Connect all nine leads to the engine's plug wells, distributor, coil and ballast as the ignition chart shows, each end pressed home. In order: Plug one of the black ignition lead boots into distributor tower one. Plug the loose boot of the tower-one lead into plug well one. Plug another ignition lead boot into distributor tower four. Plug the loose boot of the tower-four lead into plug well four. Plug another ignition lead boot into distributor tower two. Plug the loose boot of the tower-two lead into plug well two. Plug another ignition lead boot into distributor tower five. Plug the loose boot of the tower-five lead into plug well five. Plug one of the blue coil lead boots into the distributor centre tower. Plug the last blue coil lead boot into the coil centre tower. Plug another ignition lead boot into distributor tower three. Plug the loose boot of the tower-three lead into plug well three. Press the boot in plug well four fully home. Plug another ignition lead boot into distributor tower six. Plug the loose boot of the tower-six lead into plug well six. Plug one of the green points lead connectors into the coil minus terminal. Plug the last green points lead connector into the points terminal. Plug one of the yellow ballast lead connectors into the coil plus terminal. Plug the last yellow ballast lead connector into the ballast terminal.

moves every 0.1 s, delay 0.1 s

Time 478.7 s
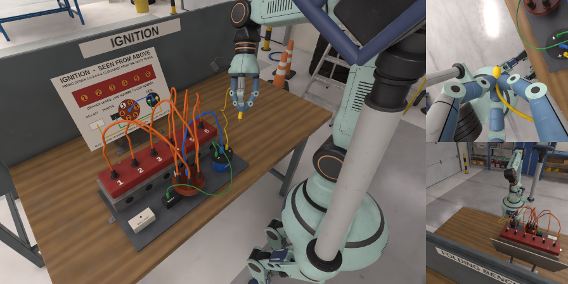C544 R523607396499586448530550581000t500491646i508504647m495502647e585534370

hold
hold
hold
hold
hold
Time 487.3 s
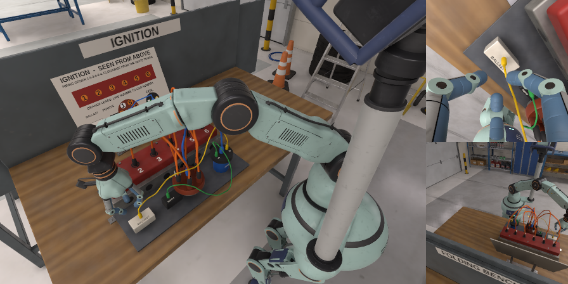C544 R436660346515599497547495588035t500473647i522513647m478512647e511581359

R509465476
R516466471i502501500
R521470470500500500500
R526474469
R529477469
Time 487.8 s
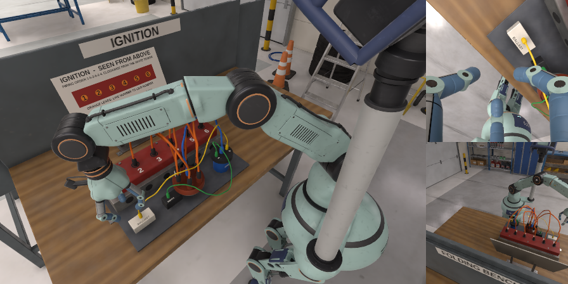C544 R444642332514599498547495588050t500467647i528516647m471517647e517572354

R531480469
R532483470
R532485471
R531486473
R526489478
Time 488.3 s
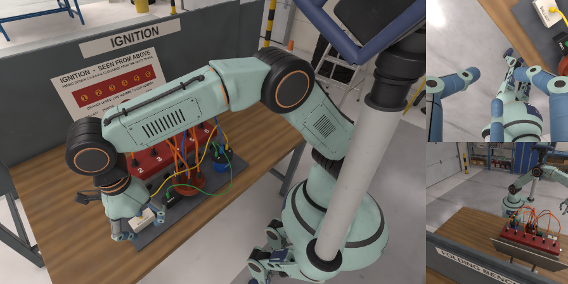C544 R461632315514599498547495588050t500467647i529516647m471517647e530559349

R519493484
R510497492
R503499497
hold
hold
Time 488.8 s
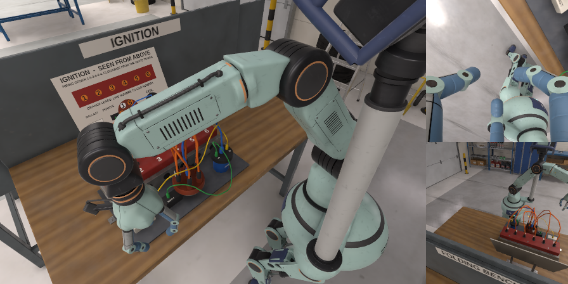C544 R468629309514599498547495588050t500467647i529516647m471517647e536554348

hold
hold
hold
hold
hold
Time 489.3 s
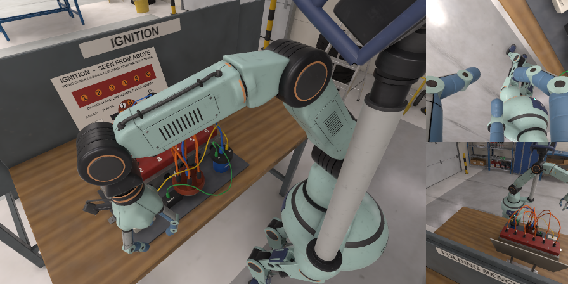C544 R468629309515599498547495588050t500467647i529516647m471517647e536554348

hold
hold
hold
hold
hold
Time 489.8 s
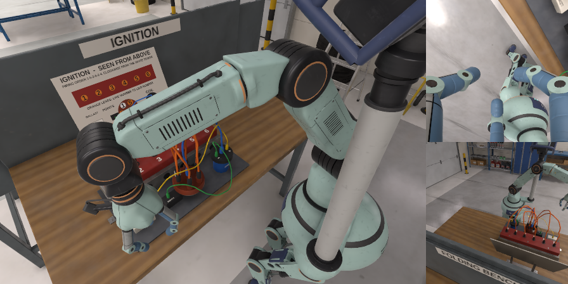C544 R468629309515599498547495588050t500467647i529516647m471517647e536554348

done
